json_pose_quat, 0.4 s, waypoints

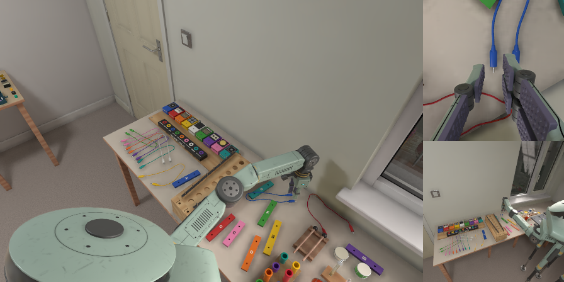R 707 -515 75, 0 0 -100, 99 13 0, 22. Base. Camera -33 -193 1108, 71 5 -70, 7 -100 -1
{"arm": {"position": [0.707, -0.515, 0.075], "rotation": [0.001, -0.661, -0.750, -0.001], "gripper": 0.022}, "base": [0.000, 0.000, 0.000]}

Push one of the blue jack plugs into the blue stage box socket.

{"arm": {"position": [0.704, -0.503, 0.015], "rotation": [0.000, -0.653, -0.757, 0.003]}}
